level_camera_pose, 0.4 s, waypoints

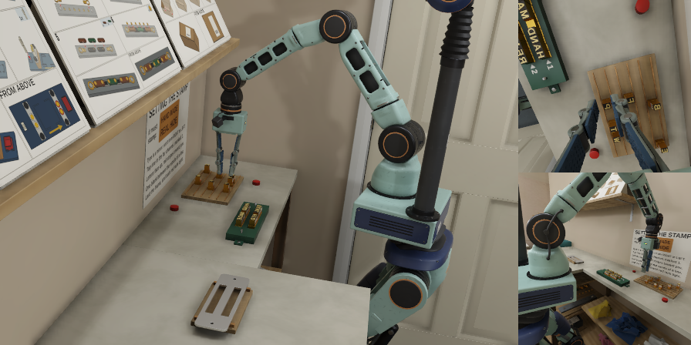R -30 743 2031, 1 100 -1, -98 1 19, 24. Base. Camera 1665, 3 35 94, 100 -10 0
R493686758501600499402501519024 B500500500

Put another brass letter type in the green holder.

R478687793500600500402500519024
